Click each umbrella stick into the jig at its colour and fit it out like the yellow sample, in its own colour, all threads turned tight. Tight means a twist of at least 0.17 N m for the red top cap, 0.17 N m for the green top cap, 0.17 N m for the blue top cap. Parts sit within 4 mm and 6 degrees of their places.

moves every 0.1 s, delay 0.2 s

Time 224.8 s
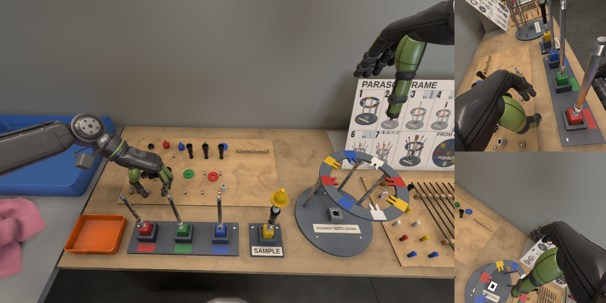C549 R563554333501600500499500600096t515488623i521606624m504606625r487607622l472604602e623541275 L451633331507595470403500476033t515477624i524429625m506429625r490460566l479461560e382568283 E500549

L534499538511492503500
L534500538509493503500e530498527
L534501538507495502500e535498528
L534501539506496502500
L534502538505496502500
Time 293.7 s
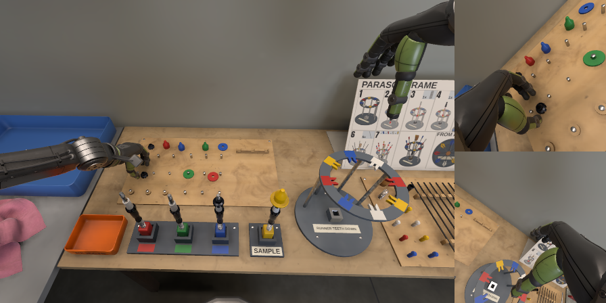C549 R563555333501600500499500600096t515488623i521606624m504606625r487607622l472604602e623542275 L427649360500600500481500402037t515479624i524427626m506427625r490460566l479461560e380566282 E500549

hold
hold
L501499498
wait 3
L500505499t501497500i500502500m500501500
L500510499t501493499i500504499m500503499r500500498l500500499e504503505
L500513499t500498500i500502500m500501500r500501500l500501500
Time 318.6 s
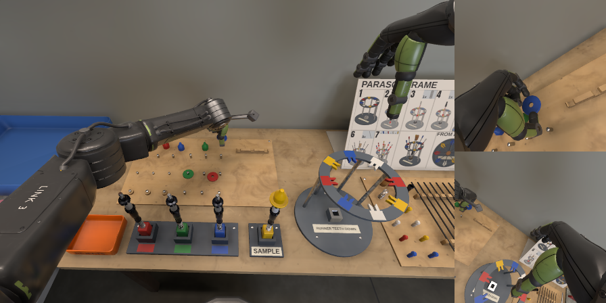C549 R563555332501600500499500600096t515488623i521606624m504606625r487607622l472604602e622541275 L493640389499600500504500400019t517478607i517431608m506456568r490460560l479460555e440577312 E500549

L500463465499518500500m500500497l500500498
L500467462499518501500m500499498l500499498
L501470461499518500500m500499498r500499499
L501474460499518500500l500499499
L500476459499518500500
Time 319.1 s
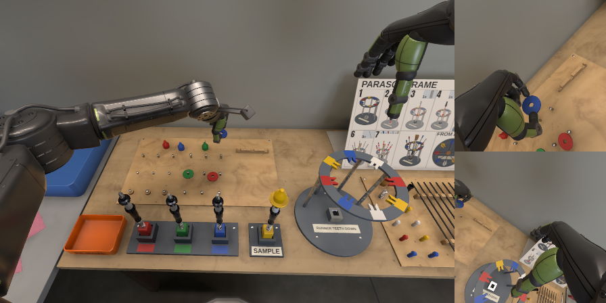C549 R563554333501600500499500600096t515488623i521606624m504606625r487607622l472604602e622541275 L494620371498600501473500404019t517478607i517431608m506456564r490459557l479459552e421566311 E500549

L500479459500518500500r499499499e479488492
L500481458500518500500e481488492
L500482455499518500500e481490491
L500483454499517500500e482491491
L500483453498517500500
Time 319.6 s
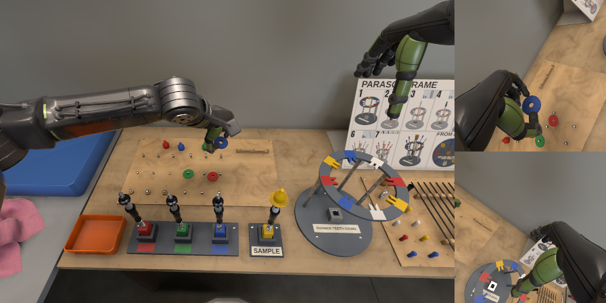C549 R563554333501600500499500600096t515488623i521606624m504606625r487607622l472604602e622541275 L494608350498600502443500418019t517478607i517431608m506455563r490458556l478458551e409560307 E500549

L500485453498517499500
L501485453498518499500
L501489453498518499500
L501492459499515500500
L501495466499511500500
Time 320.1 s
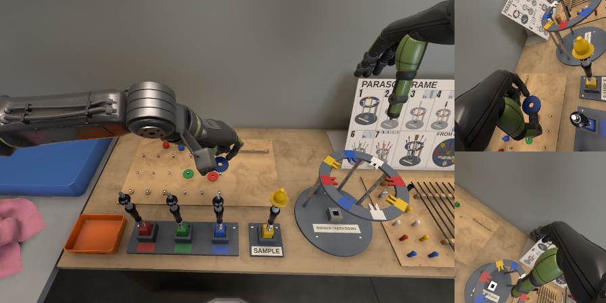C549 R563554333501600500499500600096t515488623i521606624m504606625r487607622l472604602e622541275 L495600325499600500420500440019t517478607i517431608m506455563r490458556l478458551e400556302 E500549

L501498481
L500499493t500496499i501506498r500499500
Lt499498499i500504498m500500501r500499501l500500501
Lm500500502r500500502l500501502
Lm500500503l501501502
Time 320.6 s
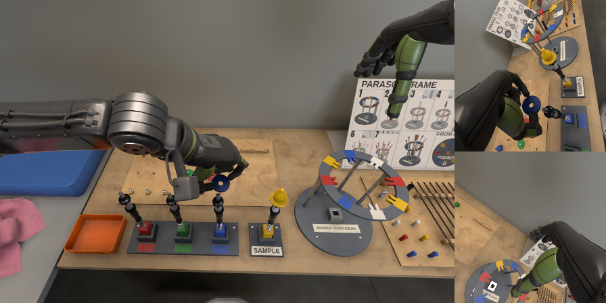C549 R563554333501600500499500600096t515488623i521606624m504606625r487607622l472604602e622541275 L496599314499600499413499451019t517478607i517431608m506455563r490457556l478458551e398555301 E500549

L499499497r500501502
L498500495
L497500493
L497500493
L498499493
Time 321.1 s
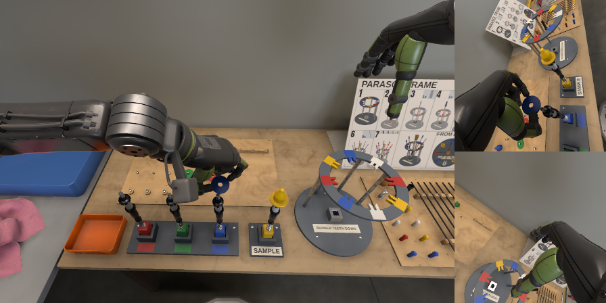C549 R563554333501600500499500600096t515488623i521606624m504606625r487607622l472604602e622541275 L495599313500600499413499451019t517478607i517431608m506455566r490458559l479459553e398555301 E500549

L498500494500501500500
L498500493e497497499
L498500493
L498500495501500499500m500501501l500500501
L498503497
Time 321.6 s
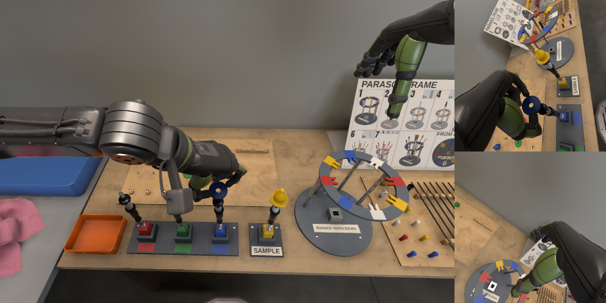C549 R563554333501600500499500600096t515488623i521606624m504606625r487607622l472604602e622541275 L494599309500600499413499452019t517478607i517431608m506455566r490458559l479459553e397555300 E500549

L499505499500500500500
L499505499
L500505499
L499505499
L499505499
